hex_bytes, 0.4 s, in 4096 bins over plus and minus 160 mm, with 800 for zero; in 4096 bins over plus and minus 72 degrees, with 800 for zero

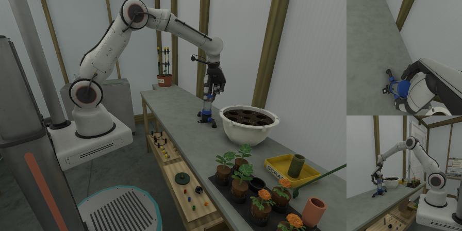R 207 302 927, -19 94 -30, 50 35 79, 65, tips 21 23 176, 34 109 178, 9 109 178, -14 57 94, -30 55 85. Base. Camera 455, -1 41 91, 100 2 0

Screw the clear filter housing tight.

80E7FF7FE7FE69A43085B800800800800800800800800800800800800800800800800800800
